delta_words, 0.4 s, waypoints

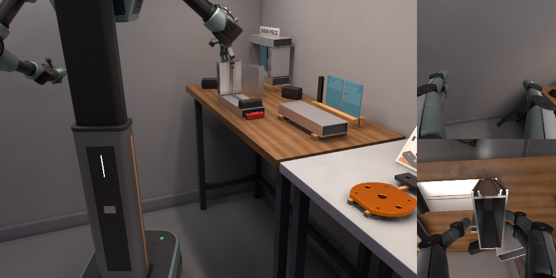R 93 309 1780, 16 99 6, -32 -1 95, 57, tips 0 -37 145, 12 36 146, -12 36 146. L -716 329 1764, 5 20 98, 94 -34 2, 126, tips 0 75 145, 12 -74 147, -12 -74 147. Base. Camera 1386, -1 37 93, 100 4 0

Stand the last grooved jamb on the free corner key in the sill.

R right 2 up 27 away 3 open 64t500465501i500531501m500532501 L away 1 tipaway 0 B500500500
